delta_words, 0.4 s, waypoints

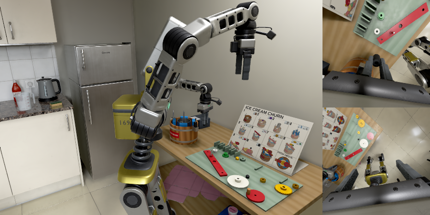R 292 137 825, 0 100 0, -13 0 -99, 110. L 257 509 1302, 1 100 0, -65 0 -76, 19. Base. Camera 712, -1 30 95, 100 2 0

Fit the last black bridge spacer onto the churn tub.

R right 0 tipaway 0 L left 73 up 45 away 114 tipaway 0 close 19 B500500500
